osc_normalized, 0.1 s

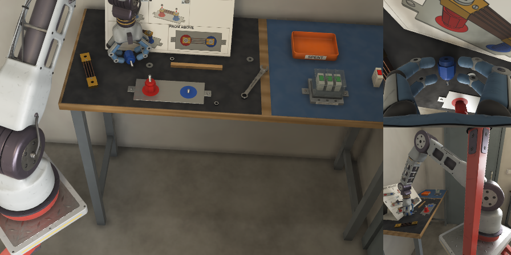R 783 295 870, 0 -1 -100, 91 -41 0, 39, tips 19 -28 130, 18 27 131, -18 27 131, -18 -27 131. Base. Camera 115 -784 2095, 41 46 -78, 77 -63 3

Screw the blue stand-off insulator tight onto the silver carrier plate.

[0.000, 0.001, -0.021, 0.000, 0.000, 0.000, 0.38, 0.000, 0.000, 0.000, 0.000, 0.000, 0.000, 0.000, 0.000, 0.000, 0.000, 0.000, 0.000, 0.000, 0.000, 0.000]
